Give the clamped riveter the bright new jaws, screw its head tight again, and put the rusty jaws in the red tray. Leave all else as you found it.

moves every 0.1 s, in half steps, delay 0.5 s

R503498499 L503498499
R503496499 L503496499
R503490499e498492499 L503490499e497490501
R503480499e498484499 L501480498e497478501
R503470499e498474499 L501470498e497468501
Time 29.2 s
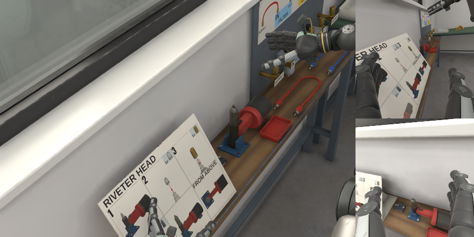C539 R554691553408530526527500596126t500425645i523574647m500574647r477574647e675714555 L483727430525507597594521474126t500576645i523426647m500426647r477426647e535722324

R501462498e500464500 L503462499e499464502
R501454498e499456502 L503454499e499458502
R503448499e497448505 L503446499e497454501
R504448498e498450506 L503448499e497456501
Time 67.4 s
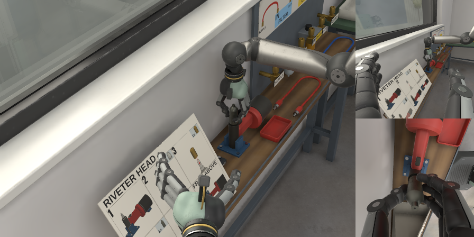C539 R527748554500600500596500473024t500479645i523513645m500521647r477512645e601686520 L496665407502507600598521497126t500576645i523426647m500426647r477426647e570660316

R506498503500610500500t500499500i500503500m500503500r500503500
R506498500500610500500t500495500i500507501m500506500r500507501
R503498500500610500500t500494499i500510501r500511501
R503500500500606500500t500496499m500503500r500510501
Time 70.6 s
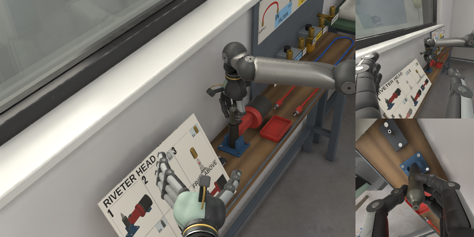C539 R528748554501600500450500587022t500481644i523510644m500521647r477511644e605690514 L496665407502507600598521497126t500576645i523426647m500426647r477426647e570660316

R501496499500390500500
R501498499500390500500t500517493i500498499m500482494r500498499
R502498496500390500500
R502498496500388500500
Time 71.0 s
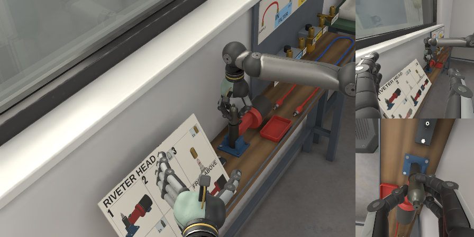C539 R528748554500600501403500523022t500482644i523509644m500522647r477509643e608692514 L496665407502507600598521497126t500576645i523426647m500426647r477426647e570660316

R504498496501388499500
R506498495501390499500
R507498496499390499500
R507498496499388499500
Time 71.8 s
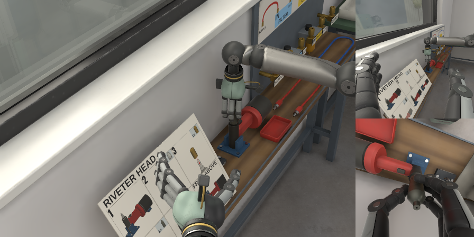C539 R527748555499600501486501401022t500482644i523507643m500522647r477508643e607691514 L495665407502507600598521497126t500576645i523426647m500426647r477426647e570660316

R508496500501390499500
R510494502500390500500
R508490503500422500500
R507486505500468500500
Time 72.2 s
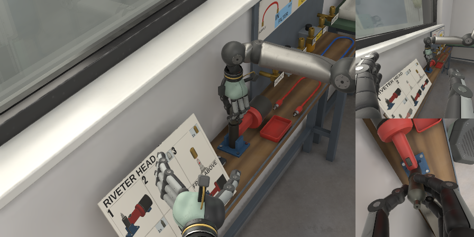C539 R527748554499600501564501423022t500482644i523507643m500522647r477508643e603689517 L496665407502507600598521497126t500576645i523426647m500426647r477426647e570660316

R508488503
hold
hold
R507492505500546500500
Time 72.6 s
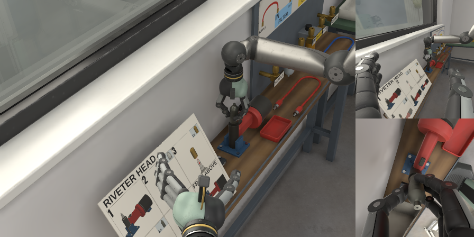C539 R527747554500600500600500496022t500482644i523507644m500522647r477508643e600685521 L495665407502507600598521497126t500576645i523426647m500426647r477426647e570660316

R507490505500592500500t500515494i500501500m500483494r500501501
R508490506500608500500t500513495m500484495r500502501
R508490506500604500500t500512495i500502500
R510488502501570501500t500512496i500502501r500502501
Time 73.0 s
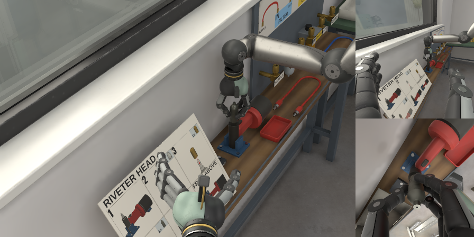C539 R527746554500600500599500510022t500482645i523507644m500522647r477508643e598684521 L495665407502507600598521497126t500576645i523426647m500426647r477426647e570660316

R510480502503536503500t500512496
R510462502506524503500t500511496m500486495
R510448499508528503500m500486496
R509448495508530506500
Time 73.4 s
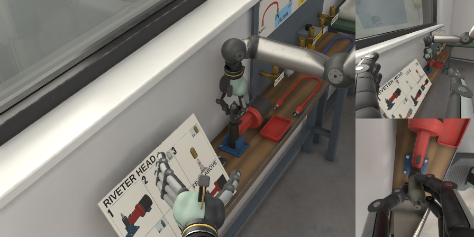C539 R527745554500600500590500457022t500482645i523508644m500522647r477508644e600687517 L496665407502507600598521497126t500576645i523426647m500426647r477426647e570660316

R507458496507528505500r500501500e511510482
R509470495507522505500i500499499m500484494e515510489
R516484494507516505500e519512488
R532494487507518505500e535520482
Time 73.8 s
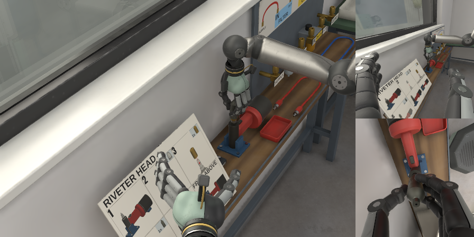C539 R527741554498600502569503427023t500481645i523510645m500521647r477510644e602689513 L495665407502507600598521496126t500576645i523426647m500426647r477426647e570660316

R549502480510522508500e556528478
R559510473512528510500
R562522470511532509500
R551548478501530504500
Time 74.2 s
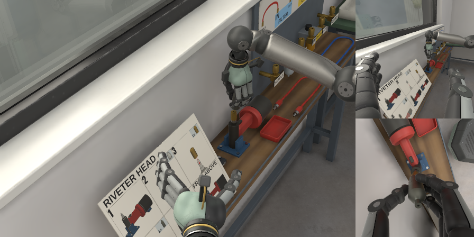C539 R529732553496600508553509416023t500482645i523510645m500522648r477510644e604691508 L496665407502507600598521496126t500576645i523426647m500426647r477426647e570660316

R537574490492528500500
R526594498483526496500
R517604501479522495500
R513602502480520496500
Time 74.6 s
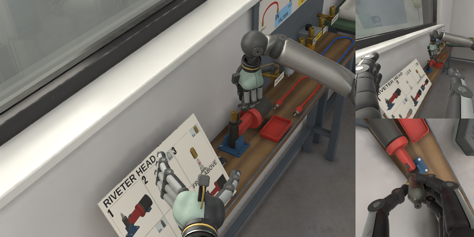C539 R538732549492598517536519409022t500482645i523509644m500522648r477511644e616697503 L496665407502507600598521496126t500576645i523426647m500426647r477426647e570660316

R513592502482520498500
R511566501487514498500t500510497i500500501m500484495
R508542500492508500500
R504518502496504501500
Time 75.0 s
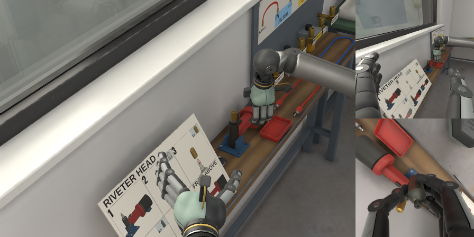C539 R546748545495599515515515402022t500482645i523509644m500522648r477511644e628700505 L496665407502507600598521497126t500576645i523426647m500426647r477426647e570660316

hold
R501496501500500500500
R503496500
R503500500
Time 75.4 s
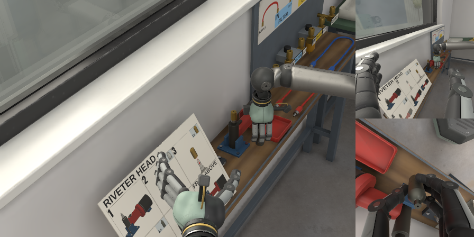C539 R549768545500600502502502400022t500481645i523510644m500522648r477511644e627700509 L496665407502507600598521497126t500576645i523426647m500426647r477426647e570660316

R503508500
R501514501
R501518501
R501516501
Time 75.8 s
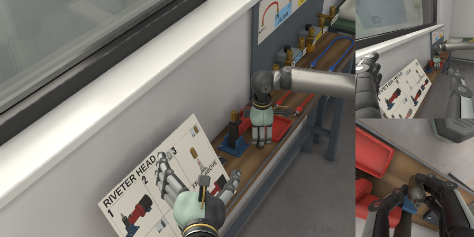C539 R549770546500600500500500400023t500481645i523510645m500522648r477511644e627699509 L496665407502507600598521497126t500576645i523426647m500426647r477426647e570660316

R503512500
R503510500t500508497m500488496
R503506500t500503499m500496499
Rt500499500m500501500
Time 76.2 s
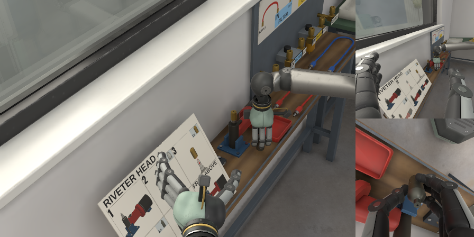C539 R549772545500600500500500400023t500481645i523510645m500522648r477511644e627699510 L496665407502507600598521497126t500576645i523426647m500426647r477426647e570660316

Ri500501500r500501500
Rt500499500i500502500r500502500
Rt500499500m500501500
Rt500497500i500504500m500503500r500504500
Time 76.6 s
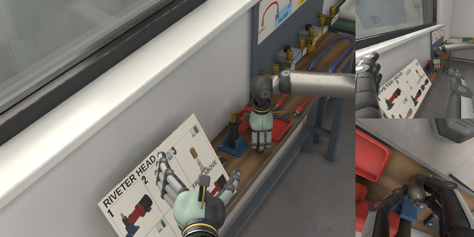C539 R549776545500600500500500400023t500481645i523510645m500522648r477511644e628699512 L496665407502507600598521497126t500576645i523426647m500426647r477426647e570660316

Rt500493500i500510501m500506499r500509501
Rt500489499i500515501m500507499r500513502
Rt500492500i500513501m500505499r500512502
Ri500509500m500501499r500508501
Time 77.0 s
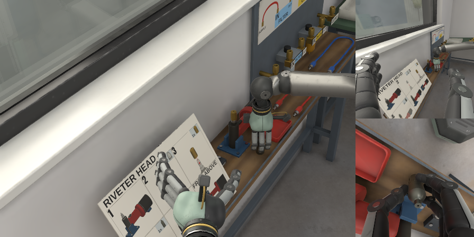C539 R549776545500600500500500400026t500480645i523510645m500524648r477512644e627699512 L496665407502507600598521497126t500576645i523426647m500426647r477426647e570660316

Rt500499500m500499500
Ri500502500m500498500r500502500
hold
hold
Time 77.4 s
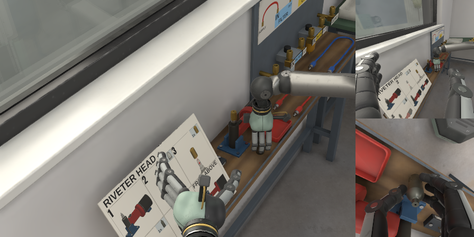C539 R549776545500600500500500400037t500474645i523519646m500529647r477520645e627699512 L496665407502507600598521497126t500576645i523426647m500426647r477426647e570660316

R503488500500504500500r500501500
R503474500500510500500
R503454500500520500500
R500434500500528500500t500502500i500499500m500498500r500499500
R499424501500532503500t500504500i500496500m500495500r500496500
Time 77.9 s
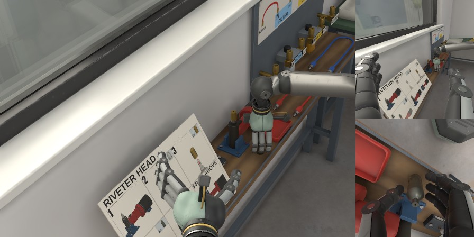C539 R549776545500600500500500400041t500470645i523528646m500529647r477528646e627699512 L496665407502507600598521497126t500576645i523426647m500426647r477426647e570660316

R497424503500534503500t500510498m500495499
R491430505503534506500t500501500i500500501m500499500r500499500
R484436509505532509500t500501500i500500501m500499500r500499500
R483440511504532510500i500499500r500499500
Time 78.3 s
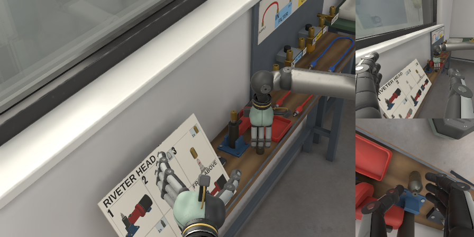C539 R549771545500600500492500400041t500470645i523528646m500529647r477528646e627700509 L496665407502507600598521497126t500576645i523426647m500426647r477426647e570660316

R480442510504532510500
R475450512504532507500
R470462514501532504500
R460476518496532498500
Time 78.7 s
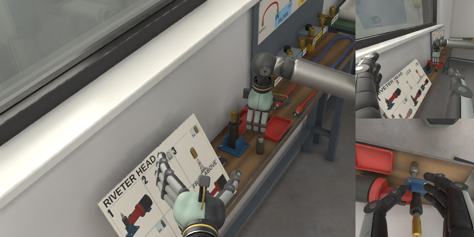C539 R547752546496600502464500407032t500475645i523526647m500525646r477525646e625700501 L496665407502507600598521497126t500576645i523426647m500426647r477426647e570660316

R455490522492530491500
R454498523491528490500
R460502518489526491500
R474508513493524495500
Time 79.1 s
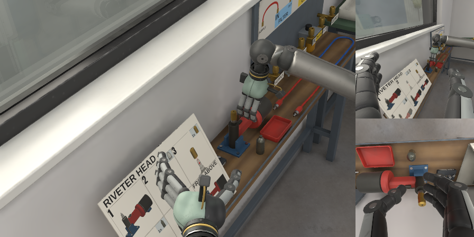C539 R541741549490599507442500419032t500474645i523525647m500524647r477524646e623699501 L496665407502507600598521497126t500576645i523426647m500426647r477426647e570660316

R487516506497522497500
R497526503500524500500
R501532501501526501500t500501500i500498500m500498500r500499500
R504528502500520500500t500502500i500499500m500499500
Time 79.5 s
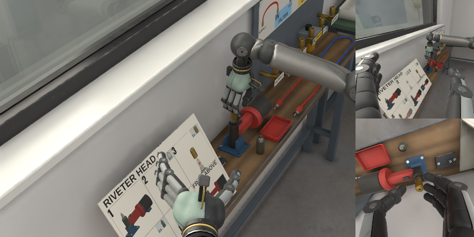C539 R531739553498600502425500434032t500474645i523525647m500524647r477524646e611695509 L495665407502507600598521497126t500576645i523426647m500426647r477426647e570660316

R501518501499520501500t500508498i500496499m500496499r500496499
R500508500500546503500t500501500i500499500m500499500r500500501
R501502499500576500500r500499500
R503498500500590500500
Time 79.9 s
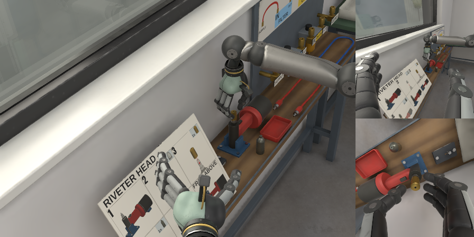C539 R528744554500600500414500449032t500474645i523525647m500524647r477524646e607692513 L496665407502507600598521497126t500576645i523426647m500426647r477426647e570660316

R501498501500592500500
R501498501500592500500
R500498500500592500500
R500500500500592500500
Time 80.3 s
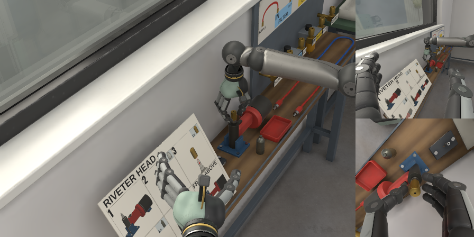C539 R527748554500600500403500476026t500478644i523522646m500522646r477523646e608692513 L496665407502507600598521497126t500576645i523426647m500426647r477426647e570660316

R500498500500592500500
R500498500501592501500
R500498500501586501500
R503498500500554500500
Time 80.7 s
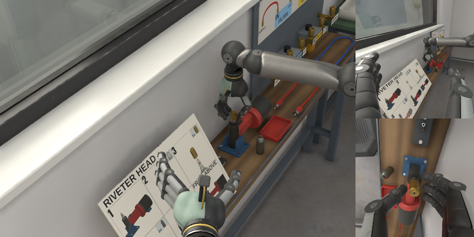C539 R527747554500600500411500545028t500477645i523523646m500522646r477522646e607692513 L496665407502507600598521497126t500576645i523426647m500426647r477426647e570660316

R503498500
hold
hold
Rt500503500i500497500m500497500r500497500
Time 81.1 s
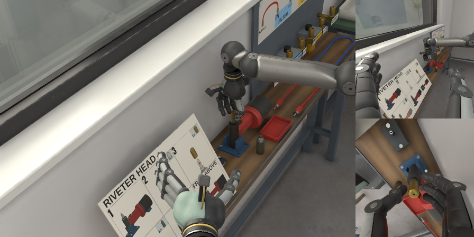C539 R527748554500600500462500592028t500477645i523523646m500522646r477522646e606691514 L496665407502507600598521497126t500576645i523426647m500426647r477426647e570660316

Rt500504500i500495500m500495500r500496500
Rt500504500r500496500
Rt500504500i500495500m500495500r500496500
Rt500504500i500495500m500495500r500496500
Rt500504500i500495500m500495500r500496500
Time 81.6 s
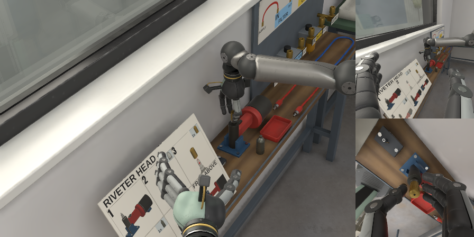C539 R527748554500600500476500597028t500477645i523523646m500522646r477522646e605690514 L496665407502507600598521497126t500576645i523426647m500426647r477426647e570660316

Rt500499500i500495500m500499500r500496500
Ri500495500r500496500
Ri500495500m500500499r500496500
Ri500495500r500496500
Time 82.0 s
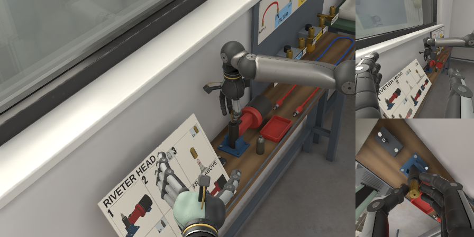C539 R527748554500600500476500597018t500481645i523517646m500517647r477517646e605690514 L496665407502507600598521497126t500576645i523426647m500426647r477426647e570660316

Ri500495500r500496500
Ri500495500r500496500
Rr500496500
Rr500496500
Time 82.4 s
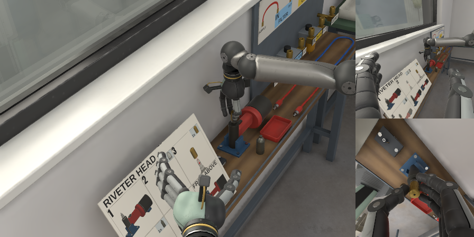C539 R527748554500600500476500597018t500481645i523511647m500516647r477513646e605690514 L496665407502507600598521497126t500576645i523426647m500426647r477426647e570660316

Rt500506498i500497498m500497499r500498499
Rt500520491i500491495m500490496r500492495
Rt500531483i500484491m500483493r500486492
Rt500532481i500485492m500481492r500486492
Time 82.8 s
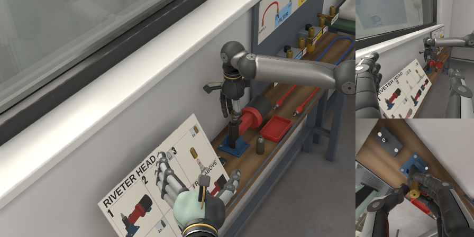C539 R527748554500600500476500597018t500480645i523506647m500516646r477509646e605690514 L496665407502507600598521497126t500576645i523426647m500426647r477426647e570660316

R504496504500476500500t500529483m500478491r500490495
R503496506500434500500t500527484i500496498m500475490r500495498
R504496507501402501500t500525485i500498500m500474489r500498500
R505496509500394503500m500473489
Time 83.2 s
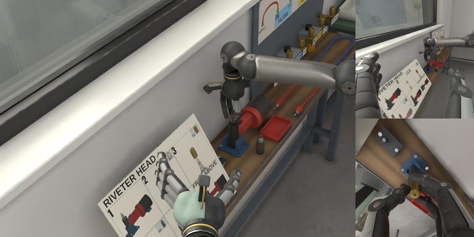C539 R527748554500600500476500597013t500485643i523499644m500516646r477502644e605690514 L496665407502507600598521497126t500576645i523426647m500426647r477426647e570660316

R507494510499392501500t500524485m500473488r500499500
R507494510500390500500i500499500r500500501
R505494512501390501500
R502494511501390501500t500524486i500498500m500473488r500498500
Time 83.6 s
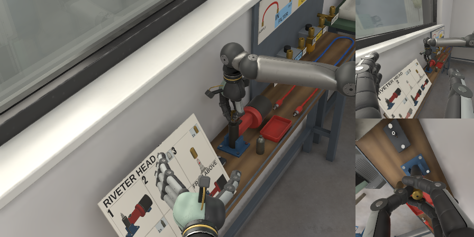C539 R527748552501600500445500584010t500490642i523487637m500518647r477490638e606691513 L496665407502507600598521497126t500576645i523426647m500426647r477426647e570660316

R502494511501392501500
R501494510501392501500
R498494510501388501500r500497498
R498494507501390501500
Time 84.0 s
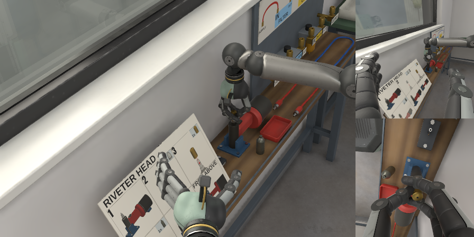C539 R528748552500600500401500517008t500491642i523486638m500516647r477489638e608692512 L496665407502507600598521497126t500576645i523426647m500426647r477426647e570660316

R497494506501390501500
R496496504501390501500m500471487r500496498
R497496503501390501500e484490512
R497494500501390501500
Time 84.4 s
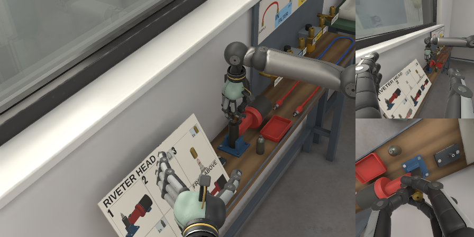C539 R529748553500600500420500440008t500491642i523485638m500517647r477489639e609693512 L496665407502507600598521496126t500576645i523426647m500426647r477426647e570660316

R496496498500388500500
R497496497500388500500
R499496496499390501500
R499496496499390501500e485480525
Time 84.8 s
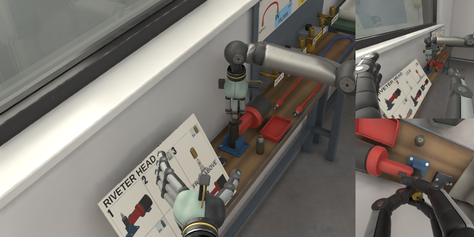C539 R529748555500600500490500401008t500491642i523485638m500516647r477489638e606691514 L496665408502507600598521496126t500576645i523426647m500426647r477426647e570660316

R500496494499388501500e489484521
R502496493499388501500e492486518
R505496493500412500500t500513494m500485495r500499500
R507496493500452500500t500501500m500500501r500501500
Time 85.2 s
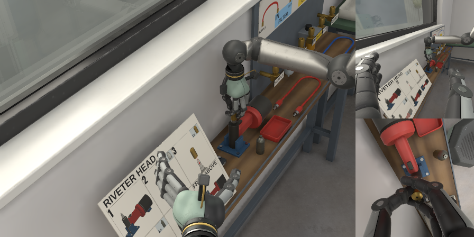C539 R528748556501600501566500425008t500490643i523485638m500516647r477487638e602688518 L495665408502507600598521497126t500576645i523426647m500426647r477426647e570660316

R509498495499506501500t500500499i500501500m500501500
R509498495499562501500t500501499r500503501
R506498495499598501500t500501499i500502500m500501499r500503501
R504500496500608500500i500502501m500501500r500503501
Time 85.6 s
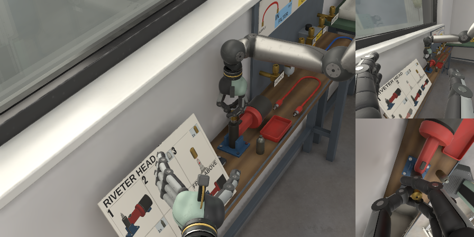C539 R527748556500600500600500496008t500490643i523485638m500515647r477486637e600684523 L495665407502507600598521497126t500576645i523426647m500426647r477426647e571660316

R504500499500610500500t500499498i500507501m500505499r500506501
R504500499500610500500t500492500i500519506m500508499r500519506
R504500499500610500500t500486500i500526507m500511499r500528507
R503498500499608501500t500487501i500522506m500506500r500523506
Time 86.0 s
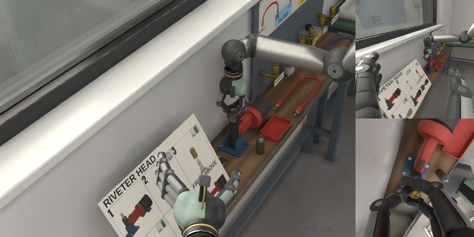C539 R527747556500600500597500477014t500485644i523485638m500517648r477488638e600684522 L496665407502507600598521497126t500576645i523426647m500426647r477426647e571660316

R503498500499608501500t500493501i500520504m500501500r500517504
R503498500500608500500t500499501i500513502m500497500r500509502
R503498500500608500500t500502501m500497500
R503500500500608500500t500503500m500497500r500503500
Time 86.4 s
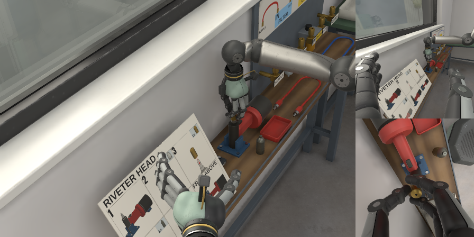C539 R528747555500600500548500412024t500482644i523497641m500523647r477499641e603688517 L496665407502507600598521497126t500576645i523426647m500426647r477426647e570660316

R503498500500608500500i500502500m500497500
R503498500500608500500r500501500
R503500500500608500500
R503500500500606500500t500501500
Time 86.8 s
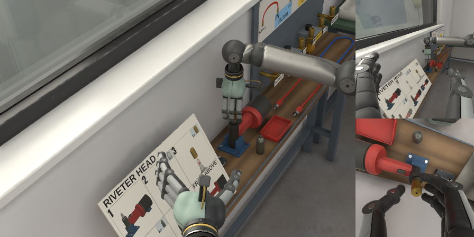C539 R528747555500600500467500406035t500473645i523519646m500526647r477520646e606691514 L496665407502507600598521497126t500576645i523426647m500426647r477426647e570660316

R503498500500608500500
R503498500500608500500
R503498500500608500500
R503498500500608500500
